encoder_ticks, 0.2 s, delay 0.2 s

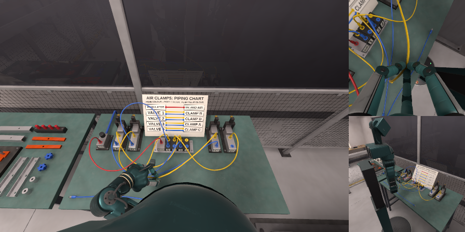R joints -80 -6 132 -66 -110 -156, 254 138 215, 29 -46 -84, -95 -23 -20, 4, tips 0 -12 154, 8 5 154, -8 5 154. Torso joints 829. Base. Head 13 51. Camera 104 17 868, 61 14 -78, 22 -97 0
1139,1977,3550,1302,795,269,4,0,-12,154,8,5,154,-8,5,154,829,0,0,2048,2195,2627

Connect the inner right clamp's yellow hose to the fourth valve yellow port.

1124,1985,3506,1355,810,352,0,0,4,147,-8,-5,144,8,-4,143,829,0,0,2048,2196,2627
